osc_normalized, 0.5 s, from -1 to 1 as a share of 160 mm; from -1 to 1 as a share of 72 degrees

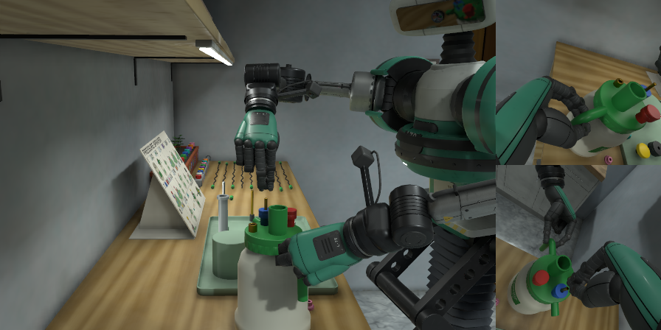R 447 68 274, -1 -1 -100, 27 96 -1, 0, tips 15 42 124, 23 48 125, 6 49 125, -10 41 61, -21 39 56. L 415 193 180, -6 -82 -57, -98 -5 17, 10, tips 17 -34 124, 25 -60 125, 10 -59 125, -10 -43 56, -22 -41 51. Base. Camera 622 859 474, -17 -96 -20, -98 17 1

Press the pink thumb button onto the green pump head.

[-0.002, 0.000, -0.085, 0.003, 0.001, 0.000, 1.00, -0.003, -0.018, 0.003, 0.006, 0.013, 0.003, 0.000, 0.010, 0.004, 0.000, 0.006, 0.004, -0.001, 0.006, 0.000, 0.000, 0.000, 0.000, 0.000, 0.000, 0.000, 1.00, 0.008, -0.001, 0.000, 0.001, 0.000, 0.006, 0.001, -0.039, 0.026, 0.000, 0.000, 0.000, 0.000, 0.000, 0.000, 0.000, 0.000, 0.000]
